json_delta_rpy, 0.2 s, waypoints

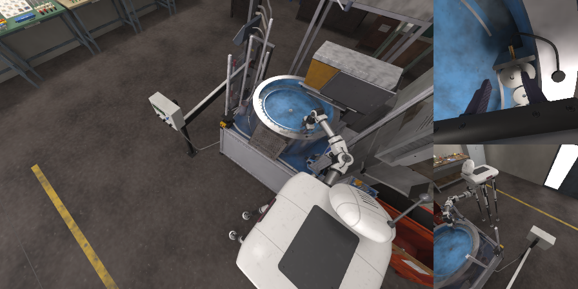R 812 304 112, 2 1 -100, -71 -71 -2, 54. Base. Camera -214 325 1235, 34 33 -88, 68 -73 -1

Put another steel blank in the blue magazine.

{"arm": {"position": {"x": -7.3, "y": -6.8, "z": 0.0}, "rotation": {"roll": 0.1, "pitch": 0.0, "yaw": 0.0}}, "base": {"forward": 0.3, "left": -0.1, "turn_left": 0.0}}
